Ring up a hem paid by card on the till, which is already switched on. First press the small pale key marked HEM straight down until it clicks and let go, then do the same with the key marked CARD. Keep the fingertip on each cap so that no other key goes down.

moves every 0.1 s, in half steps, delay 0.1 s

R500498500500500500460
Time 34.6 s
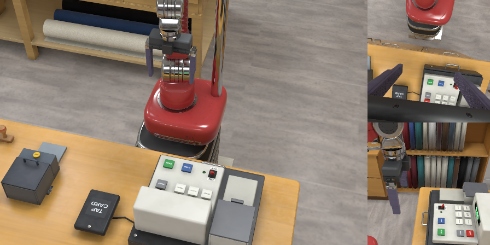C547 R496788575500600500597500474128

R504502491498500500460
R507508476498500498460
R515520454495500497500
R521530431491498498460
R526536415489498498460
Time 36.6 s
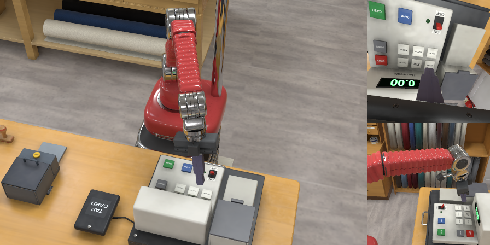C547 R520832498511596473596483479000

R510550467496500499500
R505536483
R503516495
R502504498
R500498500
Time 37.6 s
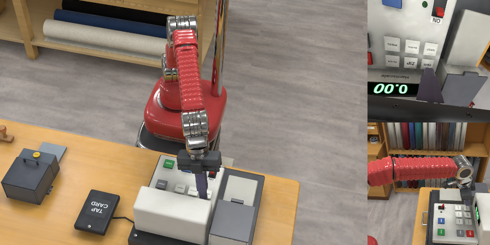C547 R522843491512595471596482480000

hold
R500496502
hold
hold
R504504497
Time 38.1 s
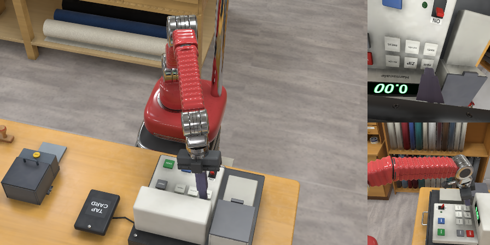C547 R522842492512595471596482480000

R505512497
R505514497
R504514497
R502514498
R502512500
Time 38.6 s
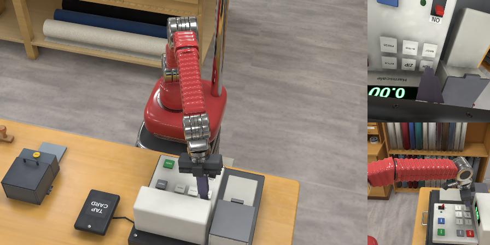C547 R523846491512595471596482480000

R500510502
R500512502
R500512500
R500510500
R500506500
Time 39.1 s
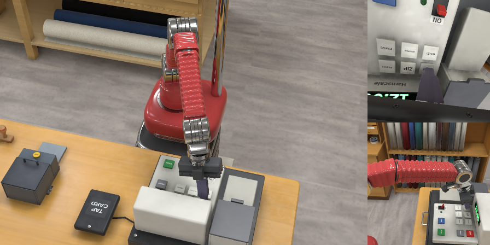C547 R524850491512595471596482480000

hold
hold
R500488500
R498472502
R496466511
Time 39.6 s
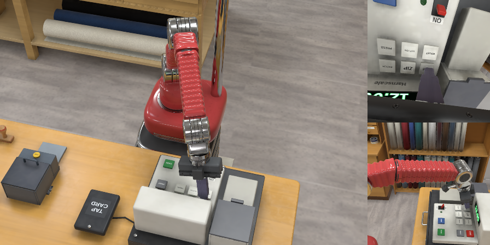C547 R523848491512595471596482480000

R494470522
R486476544
R478480564
R472484583
R470490594
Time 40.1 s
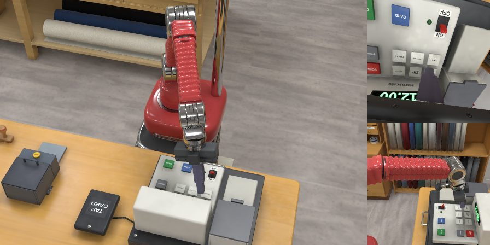C547 R520842502512595470596482480000

R470496596
R470504592
R474510581
R480514563
R488514541
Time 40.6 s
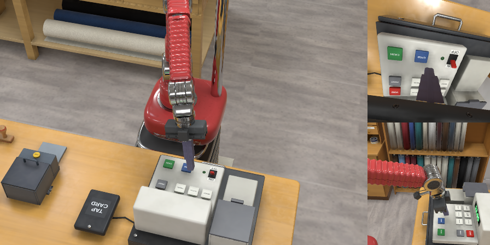C547 R512843525512595470596481480000

R492514522
R498514509
R500512502
R500510500
R500512500
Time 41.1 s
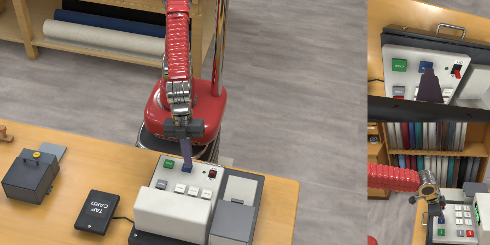C547 R511848529512595471596482480000

R500512500
R500512500
hold
R500504500
hold
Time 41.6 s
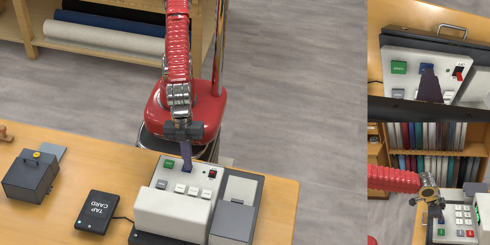C547 R511850529512595470596482480000

hold
R500486500
R500466502500500500540
R501448506500500500540
R502436512500500500540
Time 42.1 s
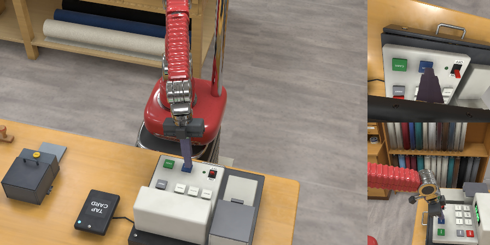C547 R511846529512595471596482480000

R503424526500500500540
R504418540500500500540
R505418554500500500540
R506424560500500500540
R507428564500500500540
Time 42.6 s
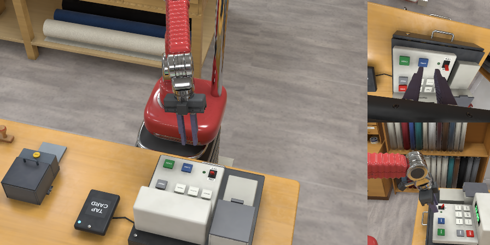C547 R512826540512595470596482480032

R505432566502500500540
R507440566502500500540
R506450560502500500540
R505464546500500500540
R504476530500500500540
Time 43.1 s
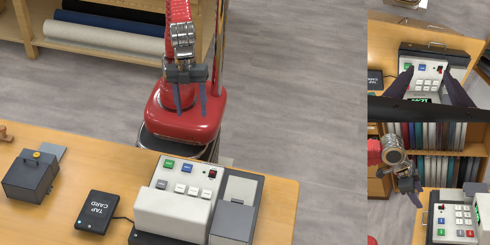C547 R513810556512595470596482479077

R501488514502500500540
R501494504502500500538
R500498500
hold
hold
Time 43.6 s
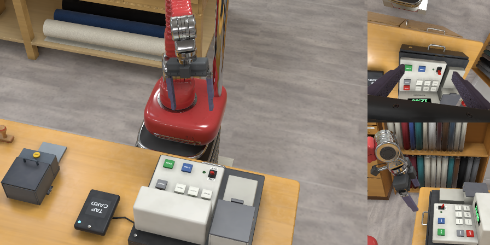C547 R513808559512595470596482479122

hold
hold
hold
hold
hold
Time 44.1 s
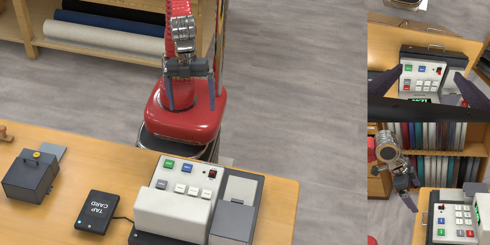C547 R513808559512595471596482479128

hold
hold
hold
hold
hold
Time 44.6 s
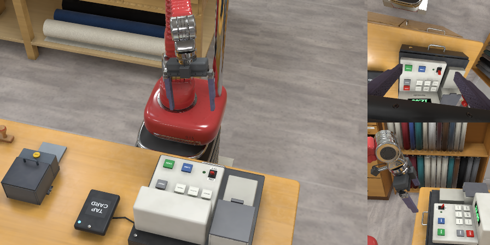C547 R513808559512595471596482479128

hold
hold
hold
hold
hold
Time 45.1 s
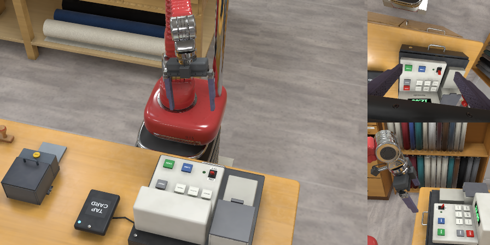C547 R513808559512595471596482479128

done
